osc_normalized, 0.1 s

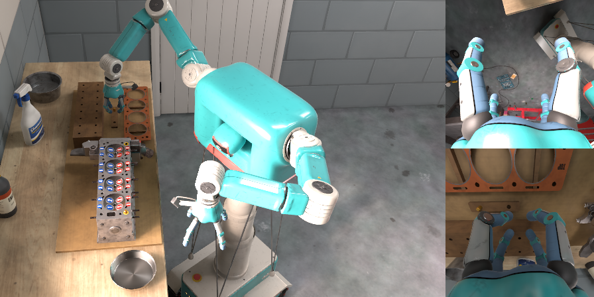R 248 -555 123, 1 1 -100, 98 20 1, 35, tips 0 -24 123, 24 0 123, 0 24 123, -24 0 123. L 460 278 311, 0 0 -100, 0 -100 0, 126, tips 0 73 123, 73 0 123, 0 -73 123, -73 0 123. Base. Camera 1070 910 1441, -52 -52 -68, -75 66 8

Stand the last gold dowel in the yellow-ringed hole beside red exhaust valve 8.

[-0.078, -0.146, -0.059, 0.000, 0.000, 0.000, 0.44, 0.000, 0.000, 0.000, 0.000, 0.000, 0.000, 0.000, 0.000, 0.000, 0.000, 0.000, 0.000, 0.000, 0.000, 0.000, 0.000, 0.000, 0.000, -1.00, 0.000, 0.000, 0.000, 0.000, 0.000, 0.000, 0.000, 0.000, 0.000, 0.000, 0.000, 0.000, 0.000, 0.000, 0.000]
